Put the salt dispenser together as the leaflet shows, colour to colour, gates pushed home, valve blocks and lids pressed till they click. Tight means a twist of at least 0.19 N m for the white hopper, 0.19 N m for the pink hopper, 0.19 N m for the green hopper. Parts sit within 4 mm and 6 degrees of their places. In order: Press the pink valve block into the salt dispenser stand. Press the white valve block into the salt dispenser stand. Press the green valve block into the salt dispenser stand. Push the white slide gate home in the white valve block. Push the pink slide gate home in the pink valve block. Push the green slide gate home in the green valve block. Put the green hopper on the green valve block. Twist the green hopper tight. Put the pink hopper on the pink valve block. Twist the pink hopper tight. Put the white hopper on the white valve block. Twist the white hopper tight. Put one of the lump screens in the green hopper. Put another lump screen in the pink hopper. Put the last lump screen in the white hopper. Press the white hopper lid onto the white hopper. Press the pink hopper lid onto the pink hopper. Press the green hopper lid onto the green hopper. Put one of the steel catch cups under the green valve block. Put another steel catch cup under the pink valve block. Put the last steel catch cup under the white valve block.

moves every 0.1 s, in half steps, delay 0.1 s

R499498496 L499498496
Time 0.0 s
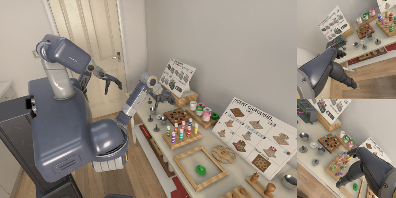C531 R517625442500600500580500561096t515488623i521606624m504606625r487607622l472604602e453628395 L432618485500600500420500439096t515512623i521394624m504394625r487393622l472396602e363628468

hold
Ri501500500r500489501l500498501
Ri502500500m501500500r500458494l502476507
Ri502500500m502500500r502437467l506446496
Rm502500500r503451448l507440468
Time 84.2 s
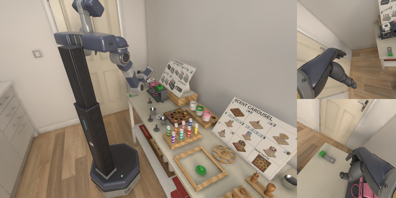C531 R470668604483598493464500593029t515516625i515577626m507543574r490540566l479539559e469628511 L375583628500600500441500420096t515512623i521394624m504394625r487393622l472396602e314593592

R414556502500506502500
R414556500500504502500
R414556502500504502500
R420552503500506502500
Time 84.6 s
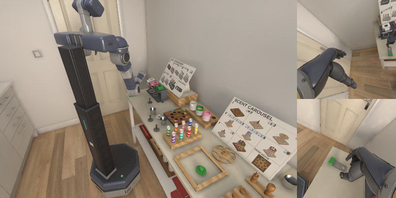C531 R451681605481598494468500595029t515516625i515577626m507543574r490540566l478539560e463631507 L375583628500600500441500420096t515512623i521394624m504394625r487393622l472396602e314593592

R438540501
R460526497500502500500
R481510498
hold
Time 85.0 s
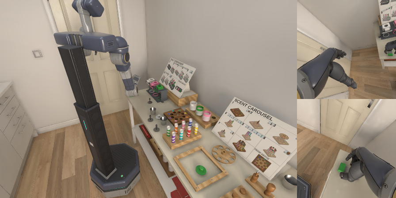C531 R441688605481598493470500595029t515516625i515577626m507543574r490540566l478539560e461631507 L375583628500600500441500420096t515512623i521394624m504394625r487393622l472396602e314593592

R501498498
hold
R501500498
R500508498
R500516498
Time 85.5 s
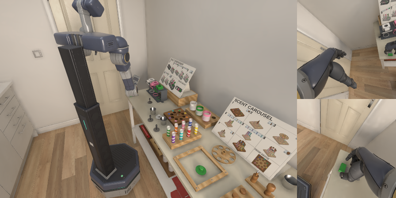C531 R441689605481598494470500595029t515516625i515577626m507543574r490540566l478539560e461631507 L375583628500600500441500420096t515512623i521394624m504394625r487393622l472396602e314593592

R501522498
R501524498
R501522498
R499518496
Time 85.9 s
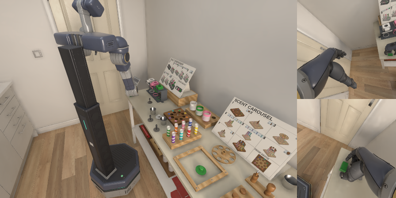C531 R441694605481598494470500595029t515516625i515577626m507543574r490540566l478539560e461631508 L375583628500600500441500420096t515512623i521394624m504394625r487393622l472396602e314593592

R499510496
hold
hold
Rt500505500i500496500
Ri500495500
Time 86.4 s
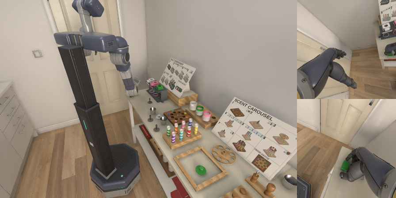C531 R441695605481598494470500595028t515517625i515576626m507543574r490540566l478539560e461631508 L375583628500600500441500420096t515512623i521394624m504394625r487393622l472396602e314593592

Rt500505500i500495500
Rt500505500i500495500
Rt500505500i500494500
Rt500505500i500494500
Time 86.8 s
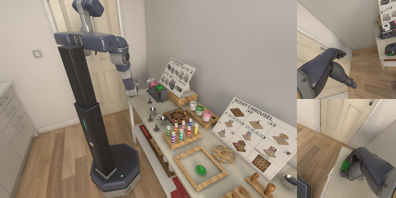C531 R441695605481598494470500595019t515523625i515570626m507543574r490540566l478539560e461631508 L375583628500600500441500420096t515512623i521394624m504394625r487393622l472396602e314593592

Rt500504499i500495499l501500499
Rt501512497i502487497m500500498r500501498l501501498
Rt502520494i503480494m500500497r500500497l501500497
Rt502522493i503479493m500500497r500500497l501500497
R500496498t502523494i503477493m500500497r500500497
R500482498m500500497r500500497l500500497
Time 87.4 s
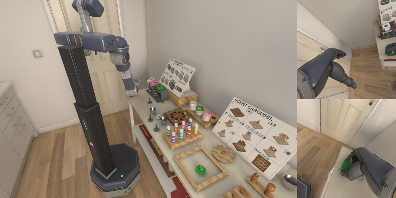C531 R441695605481598494470500595016t515525624i515569625m507543571r490540563l479539557e461631508 L375583628500600500441500420096t515512623i521394624m504394625r487393622l472396602e314593592

R503466495i503478493m500500497r500500497
R518454481m500500497r500500497l500500498
R535448467500498500500m500500497r500501497l500501498
R552448450500496500500
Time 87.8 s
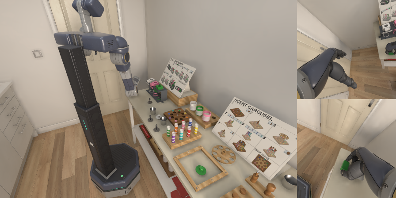C531 R443688603481598494470500595016t516525625i514569625m507543567r491540559l479539554e460632503 L375583628500600500441500420096t515512623i521394624m504394625r487393622l472396602e314593592

R565452437500494498500t501522493m500500497l500501498
R570454432500494498500m500501498r499501499
R570454434501494498500
R568456434500494498500
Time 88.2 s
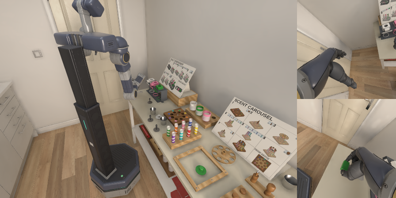C531 R458677590482598494466500594016t515525624i514569625m507544564r490541557l479540552e458634494 L375583627500600500441500420096t515512623i521394624m504394625r487393622l472396602e314593592

R570456432500494498500m500501499r500501499l500501499
R570454432500492498500
R571456436
R570464448500494500500
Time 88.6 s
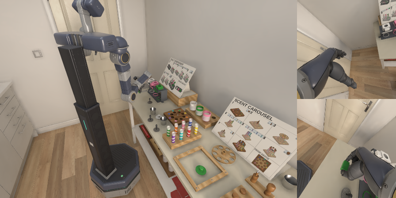C531 R473667575484599494462500593017t515525624i514569625m507545563r490542556l478541551e457634491 L375583628500600500441500420096t515512623i521394624m504394625r487393622l472396602e314593592

R567470463
R556482484
R541492500498498499500
R522496505
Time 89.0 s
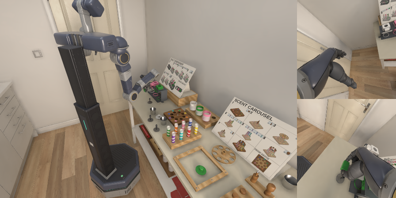C531 R486662570484599494460499592017t515525624i514569625m507545563r490542556l478541551e462633495 L375583628500600500441500420096t515512623i521394624m504394625r487393622l472396602e314593592

hold
hold
hold
R506500501502498501500
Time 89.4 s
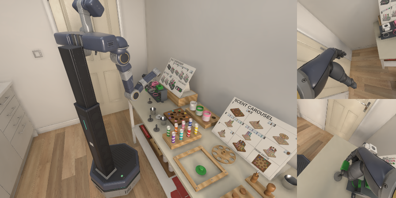C531 R488662570485599493460500592017t515525624i514569625m507545563r490542556l478541551e462633496 L375583628500600500441500420096t515512623i521394624m504394625r487393622l472396602e314593592

R515500504
R518500506
R517498504500500502500
R515498503
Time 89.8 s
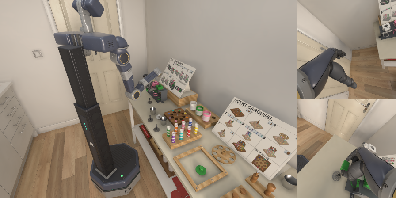C531 R491662572484598493459499591017t515525624i514569625m507545563r490542556l478541551e465632498 L375583628500600500441500420096t515512623i521394624m504394625r487393622l472396602e314593592

R513498503
R511500502
R509498502
R506498501
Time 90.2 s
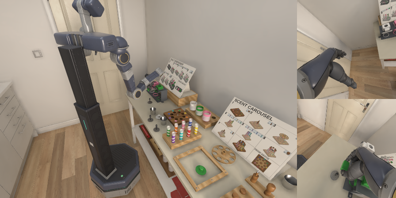C531 R494662573483598494459499591017t515525624i514569625m507545563r490542556l478541551e467632499 L375583628500600500441500420096t515512623i521394624m504394625r487393622l472396602e314593592

hold
hold
hold
R513500503
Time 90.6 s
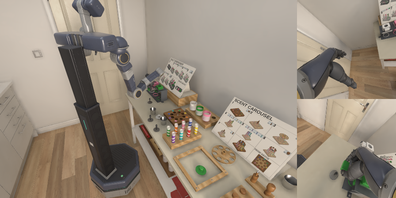C531 R494662573483598494459499591017t515525624i514569625m507545563r490542556l478541551e467632499 L375583628500600500441500420096t515512623i521394624m504394625r487393622l472396602e314593592

R527500508
R536498514
R541498515
R543498516t500522494i504477493r500501500
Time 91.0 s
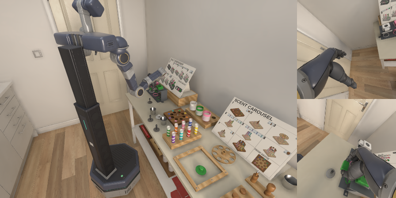C531 R501662576483598493459499591017t515525624i514569625m507545563r490542556l478541551e473629503 L375583628500600500441500420096t515512623i521394624m504394625r487393622l472396602e314593592

R541498515
R531496511
R522498507
R518498506
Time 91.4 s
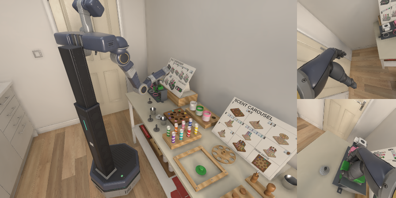C531 R509662579483598493459499591017t514524624i515568626m507545563r490543556l478541551e479626507 L375583628500600500441500420096t515512623i521394624m504394625r487393622l472396602e314593592

R515498504
R513498503
R511500502
hold
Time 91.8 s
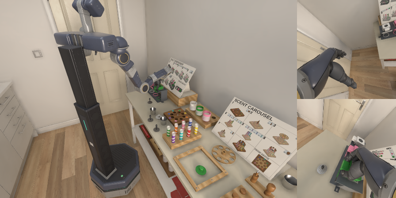C531 R511662581483598493459499591017t515524624i515568626m507545563r490543556l478541551e481625509 L375583627500600500441500420096t515512623i521394624m504394625r487393622l472396602e314593592

R506498501501500498500
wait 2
Rt500517496i502483495
Rt500506499i501494499
Rt500499500i500501500
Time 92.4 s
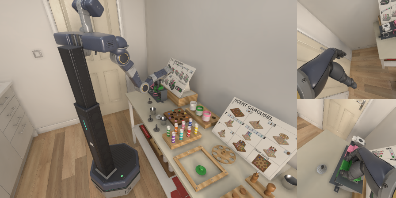C531 R511662581483598494458499591018t516524625i516568626m507545563r490543556l478541551e481625509 L375583628500600500441500420096t515512623i521394624m504394625r487393622l472396602e314593592

Rt500498500i500502500
R503498497500500500500t499497500i500503500
Rt499496500i500504500
Rt499494500i500507500m500499505r500498503l500500503
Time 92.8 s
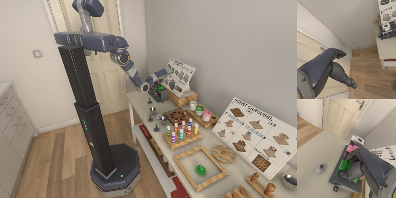C531 R512662581483598494459499591024t516520625i516572626m507545563r490543556l478541551e481624509 L375583628500600500441500420096t515512623i521394624m504394625r487393622l472396602e314593592

Ri499505500m500499506r500497504l500499503
Rt499498500m500500506r500498506l501498506
Rm499500506l500499503
R500498498m499499505l500500502
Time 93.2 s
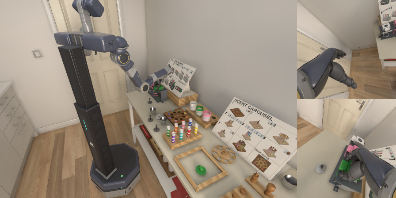C531 R512662581483598494459499591030t515516625i515577626m507544570r490540562l478540556e481624509 L375583627500600500441500420096t515512623i521394624m504394625r487393622l472396602e314593592

R497484497r500500502l500500502
R493470496m500500502r500500502
R493464496r500500502
R495464495r500500502l501500501
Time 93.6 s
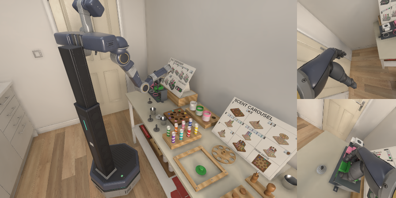C531 R511657580484598494458499591029t515516625i515577626m506543574r490540564l478540558e481624509 L375583628500600500441500420096t515512623i521394624m504394625r487393622l472396602e314593592

R497476497l501500501
hold
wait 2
Rt500497500i501504500m500500504
Rt500489501i503513501m499504522
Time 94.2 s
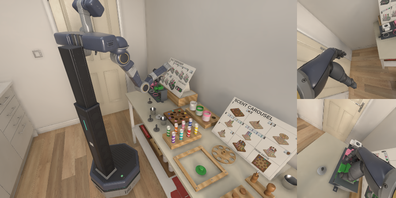C531 R511654580483598494458499591029t515516625i515577626m506543574r490540566l479540559e481624509 L375583628500600500441500420096t515512623i521394624m504394625r487393622l472396602e314593592

Rt500479500i505521500m499527543
Rt500477498i506520499m500552544
Rt500483497i506514498m501555525
Ri504507498m501534506
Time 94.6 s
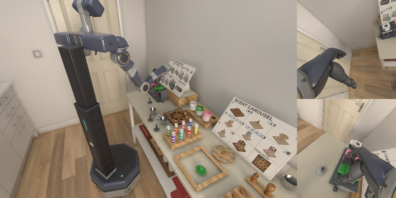C531 R511654580483598494458499591083t515493624i521601626m505581624r490540566l479540559e481624509 L375583628500600500441500420096t515512623i521394624m504394625r487393622l472396602e314593592

Rm501516499
hold
Ri500503499
hold
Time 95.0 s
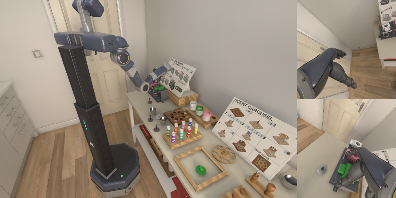C531 R511654580483598494458499591096t515488623i524602626m506606625r490540566l479540559e481624509 L375583628500600500441500420096t515512623i521394624m504394625r487393622l472396602e314593592

hold
hold
R511498487500506500500t500514502i500491501m500491501
R524494473500514498500t500517502i500488501m500487501
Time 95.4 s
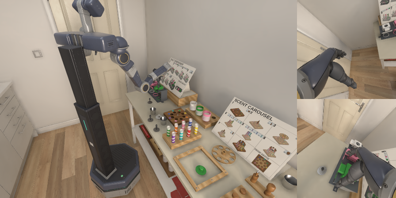C531 R511654580483598494459499591096t515488623i524604625m506606625r490540566l479540559e481624509 L375583628500600500441500420096t515512623i521394624m504394625r487393622l472396602e314593592

R541490457500522498500t500515501i500488500m500488500
R556490443499528496500t500504500i500492500m500489500
R563492437499532496500t500503500i500497500m500496500
R565494435499534496500t500501500i500501500m500500499
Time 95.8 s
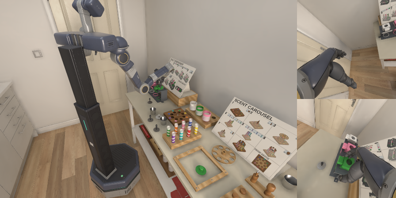C531 R521652570485599496476500597070t515504625i524589626m506590626r490540566l479540559e481626504 L375583628500600500441500420096t515512623i521394624m504394625r487393622l472396602e314593592

R565496435497536497500t500507500i500499500m500499500
R565498435497536497500t500501500m500497500
R565498437497534497500t500504500m500496500
R565500437497534495500t501512499i500494500m500492499r500500497l500500498
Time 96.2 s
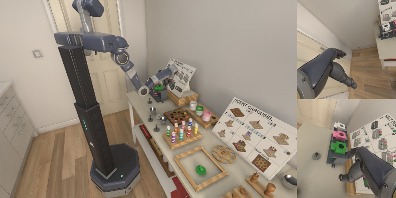C531 R536651557486599499504502600065t515508625i524588626m506588625r490540566l479540559e481627500 L375583627500600500441500420096t515512623i521394624m504394625r487393622l472396602e314593592

R565500437497534495500t500501500i500501500m500499500r499500500l500500501
R565500435499534496500t500494500i500501500m500502501r500500501
R565498435499534496500
R565500435497536495500m500502500
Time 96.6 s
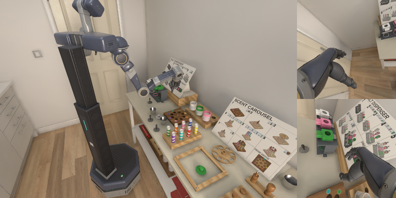C531 R551652543489599501530503595063t515509625i524588626m506587626r490540566l479539560e483626498 L375583627500600500441500420096t515512623i521394624m504394625r487393622l472396602e314593592

R565504437497536495500
R565508437499534494500
R563514437499534494500
R563522435497534497500
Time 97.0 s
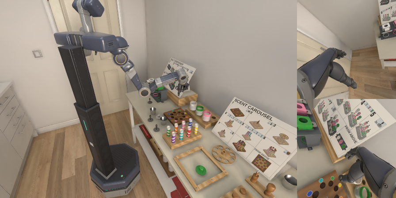C531 R566653529493600501555503584066t515506625i524588626m506588625r490540566l479540560e487625496 L375583627500600500441500420096t515512623i521394624m504394625r487393622l472396602e314593592

R565524437497534497500
R565526437499536494500
R563526437499536494500
R563526437497534495500
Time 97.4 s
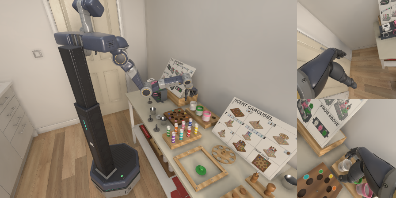C531 R581659515495600502575502566066t515506625i524588626m506588625r490540566l479540560e491622494 L375583627500600500441500420096t515512623i521394624m504394625r487393622l472396602e314593592

R563526437497534495500
R558524443497532495500
R543518457497524495500
R528512473499516496500
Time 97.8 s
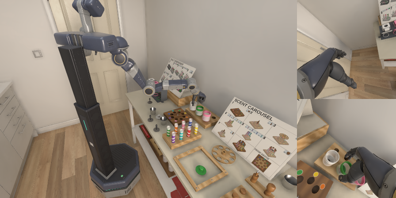C531 R595665503498600500589501545066t515506625i524588626m506588625r490540566l479540560e497618492 L375583627500600500441500420096t515512623i521394624m504394625r487393622l472396602e314593592

R513504487500508498500
R503498495
hold
hold
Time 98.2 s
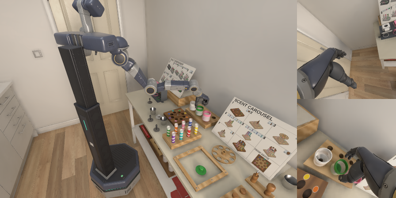C531 R597666500500600500591500541066t515506625i524588626m506588625r490540566l479540560e498617492 L375583627500600500441500420096t515512623i521394624m504394625r487393622l472396602e314593592

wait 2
R496500501
hold
R498498500
hold
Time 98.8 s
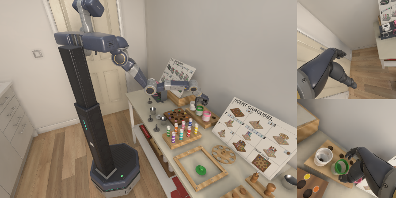C531 R597666501500600500591500541066t515506625i524588626m506588625r490540566l479540560e498618492 L375583627500600500441500420096t515512623i521394624m504394625r487393622l472396602e314593592

hold
R500510498
R500520498
R498526499
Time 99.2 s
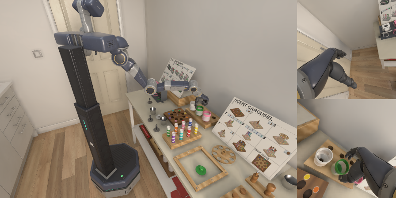C531 R597668501499600500591501541066t515506625i524588626m506588625r490540566l479540560e498618492 L375583627500600500441500420096t515512623i521394624m504394625r487393622l472396602e314593592

R500528500
R498526500
R498518499
R498510499
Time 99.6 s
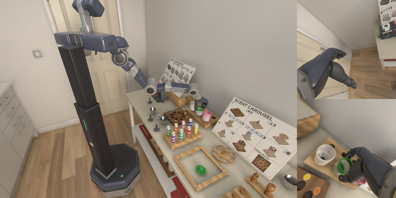C531 R597674501499600500591500541066t515506625i524588626m506588625r490540566l479540560e498618492 L375583627500600500441500420096t515512623i521394624m504394625r487393622l472396602e314593592

hold
R500500498
hold
R498498499
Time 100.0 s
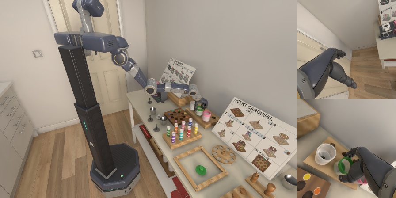C531 R597675501500600500591500541066t515506625i524588626m506588625r490540566l479540560e498617492 L375583627500600500441500420096t515512623i521394624m504394625r487393622l472396602e314593592

hold
hold
Rt500503500i500498500m500496500
Rt500504500i500497500m500495500
Rt500504500m500495500
